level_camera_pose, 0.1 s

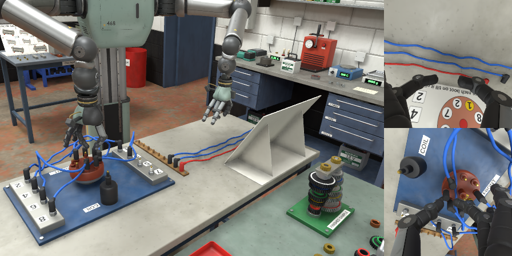R -301 503 934, -1 100 3, -96 -2 29, 15, tips 0 -16 144, 23 79 145, 0 17 146, -23 79 144. L 162 533 1313, 0 100 -1, 62 1 78, 31, tips 0 25 129, 23 -102 129, 0 -23 131, -23 -102 129. Base. Camera 672, 2 41 91, 100 -6 0
R425626484499600503404498529015t500500500i500500500m500500500r500500500 L541633578500600499562501578031t500500500i500500500m500500500r500500500 B500500500

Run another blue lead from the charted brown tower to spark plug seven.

R436623492499600502411498546028t500493500i500515492m500505500r500515492 L552637588500600499566501575031r500501501
